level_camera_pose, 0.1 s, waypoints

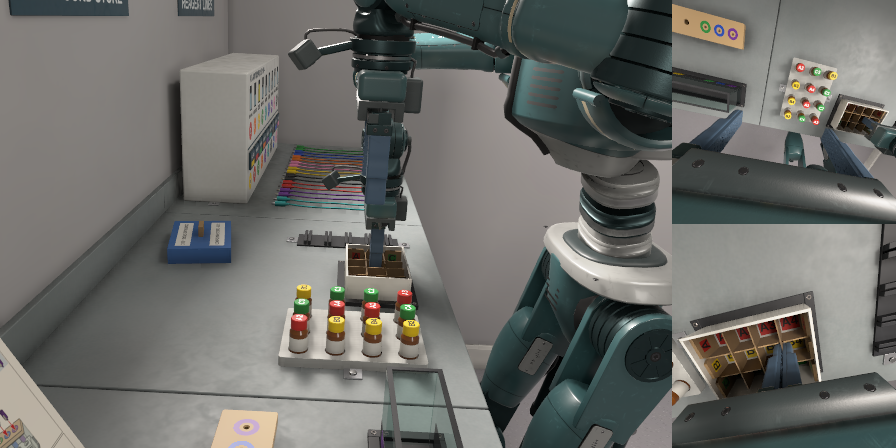R 88 392 969, 0 100 0, 2 0 100, 1. L 51 171 669, 0 100 0, 2 0 100, 110. Base. Camera 426, 2 32 95, 100 -5 0
R522598492500600500502500600001 L513543417500600500502500600110 B500500500

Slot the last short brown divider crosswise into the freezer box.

R522598492500600500503500600012
